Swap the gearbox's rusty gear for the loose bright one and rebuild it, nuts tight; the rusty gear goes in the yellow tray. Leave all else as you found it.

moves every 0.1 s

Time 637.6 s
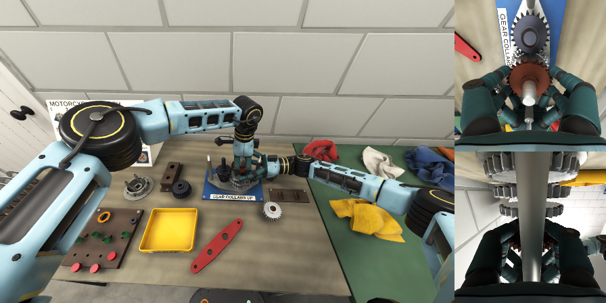C546 R511615343401508506494501400013t519487632i519516633m481568630r481434631e604580280 L510612343500600500505500600057t519535630i519462631m481461631r481537631e447545300 E498545

R500501498 L499485499
L499478499e502489497
L499473498
L498471498
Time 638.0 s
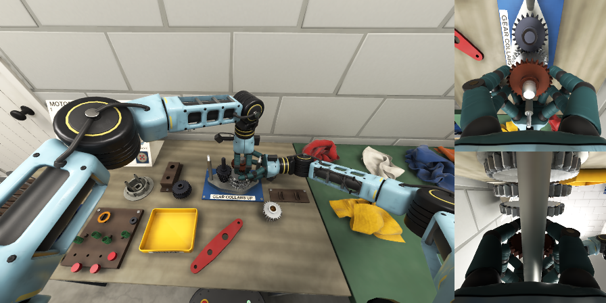C546 R511615343400508506494500400013t518488631i519517633m481566632r481435631e604580280 L510608343500600500505500600057t519535630i519462631m481461631r481537631e447543300 E498545

L498471498
L498472499
L499475499
L499481499
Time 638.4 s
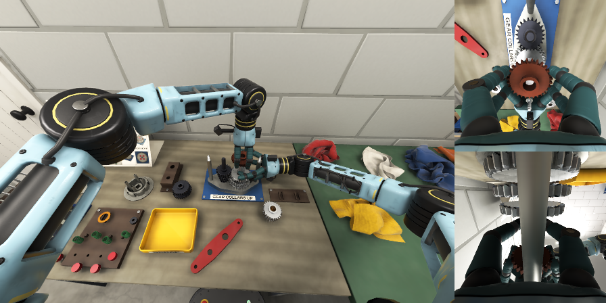C546 R511615343400508506494500400013t518488631i519517633m481565632r481435631e604580280 L510600343500600500505500600057t519535630i519462631m481461631r481537631e447539299 E498545

R500502497
hold
hold
hold
Rt500497501i500488496
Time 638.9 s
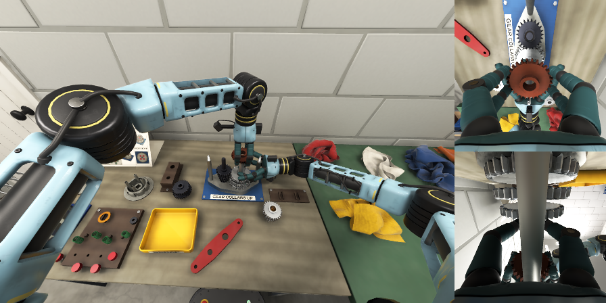C546 R511615343401508506494500400013t518488631i519517633m481565632r481435631e604580280 L510598343500600500505500600057t519535630i519462631m481461631r481537631e447538299 E498545

Rt500484504i500503501
Rt500465504i500526503r500499500
Rt500458500i500545500m500501499
Rt500462496i500545496
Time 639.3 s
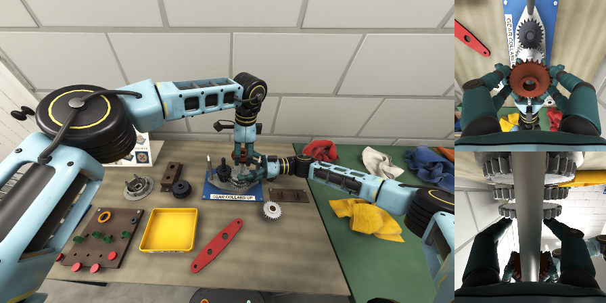C546 R511616343401509506494500400064t518456636i519536637m481565632r481435631e604580280 L510598343500600500505500600057t519535630i519462631m481461631r481537631e447538299 E498545

Rr500499500
hold
hold
hold
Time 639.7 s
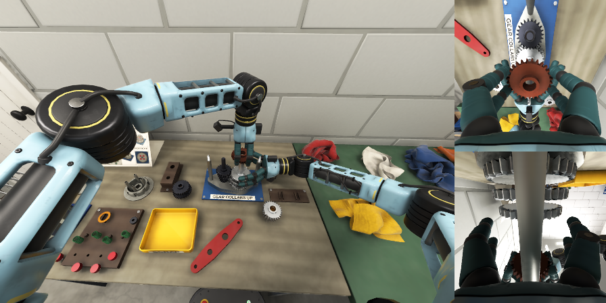C546 R511616343401509506494500400112t518434631i519565631m481566631r481434631e604580280 L510598343500600500505500600057t519535630i519462631m481461631r481537631e447538299 E498545

R509499498t500512500i500488500m500488500r500512500 L495491495500503500500
R520498498 L490484491500506500500
R538497497t500510499i500488500m500488500r500511500e512492490 L480484483501513500500
R550496496500499499500t500509499i500489499m500489499r500511499e515488487 L472490476501518500500
